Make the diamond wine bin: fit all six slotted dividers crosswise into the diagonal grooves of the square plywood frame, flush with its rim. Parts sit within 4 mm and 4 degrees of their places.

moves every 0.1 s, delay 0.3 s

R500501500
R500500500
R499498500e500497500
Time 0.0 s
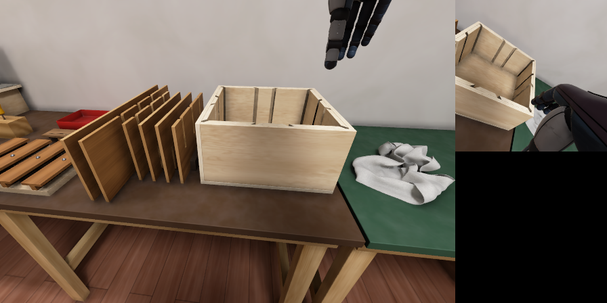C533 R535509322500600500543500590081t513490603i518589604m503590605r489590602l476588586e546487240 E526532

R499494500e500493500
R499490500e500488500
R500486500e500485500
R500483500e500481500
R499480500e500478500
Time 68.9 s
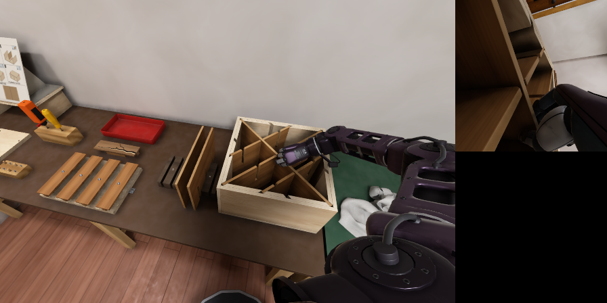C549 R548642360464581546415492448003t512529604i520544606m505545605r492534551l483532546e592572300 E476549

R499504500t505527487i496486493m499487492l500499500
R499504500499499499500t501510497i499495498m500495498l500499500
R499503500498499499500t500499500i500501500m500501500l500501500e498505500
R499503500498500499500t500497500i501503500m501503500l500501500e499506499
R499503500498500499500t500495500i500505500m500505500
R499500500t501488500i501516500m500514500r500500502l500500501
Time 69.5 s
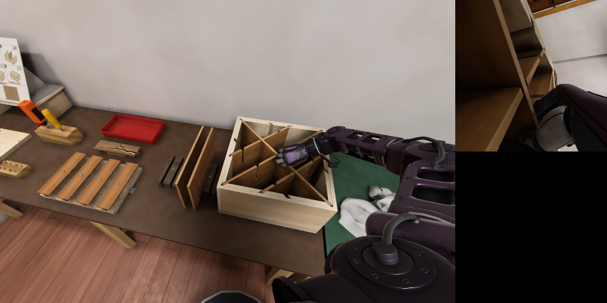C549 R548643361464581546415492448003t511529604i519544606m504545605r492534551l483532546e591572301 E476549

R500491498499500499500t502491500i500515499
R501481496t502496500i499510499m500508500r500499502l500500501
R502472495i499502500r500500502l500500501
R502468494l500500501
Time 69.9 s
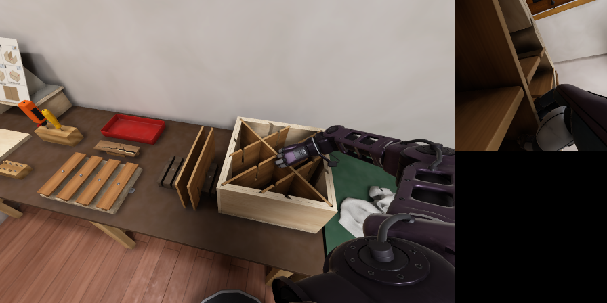C549 R548643360465583544415492448016t511523604i521550606m505551605r492534551l482533546e591574300 E476549

R502472495r500500502l500500501
R502479496l500500501
R500489498l500500502
hold
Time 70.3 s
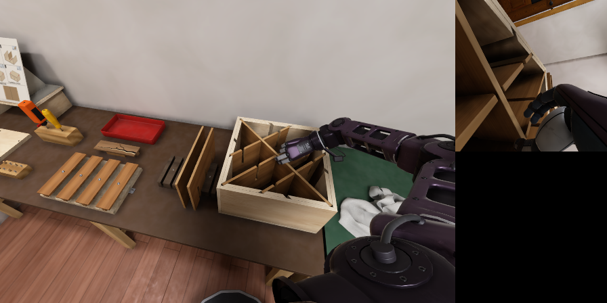C549 R549634359466583543415492448029t513518604i520560605m505560605r492534554l482532548e595568297 E476549

hold
hold
hold
B499499500
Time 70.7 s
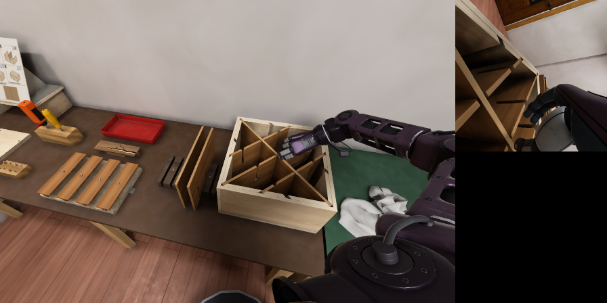C549 R549628358466583543415492448028t513519604i520559606m505560605r492533555l482532550e597564296 E476549

B495493500
B486481500
B477469500
B470460500
B468456500
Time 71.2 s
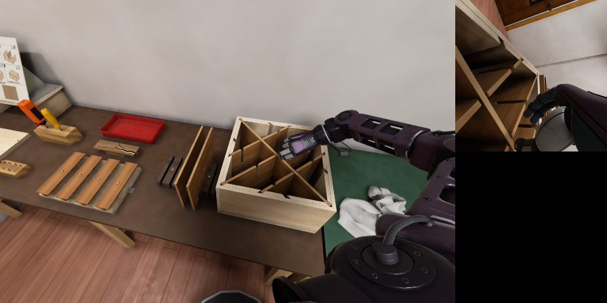C549 R550628358466584543415492448028t513519604i520559606m505560605r492533555l482532550e598564295 E476549

B470460500
B476468500
B484479500
hold
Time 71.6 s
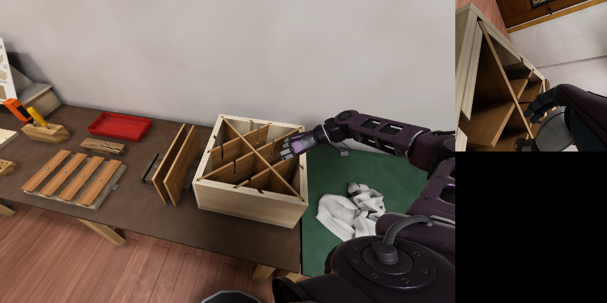C549 R549628358466583543415492448028t513519604i520559606m505560605r492533555l482532550e594564297 E476549

hold
hold
hold
R502501499
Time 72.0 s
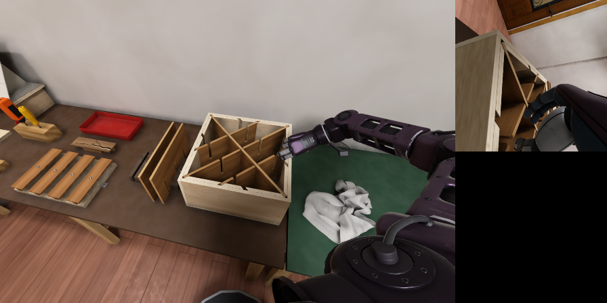C549 R549628358466583543415492448028t513519604i520559606m505560605r492533555l482532550e596564296 E476549

hold
hold
hold
hold
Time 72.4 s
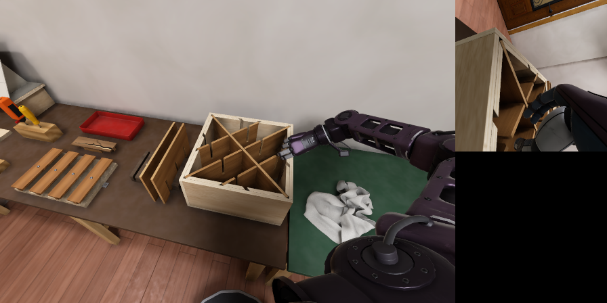C549 R549628358466583543415492448028t513519604i520559606m505560605r492533555l482532550e597564296 E476549

R485500501500503500500
R469500502500506499500
R451500503499508499500
R443500504499510498500
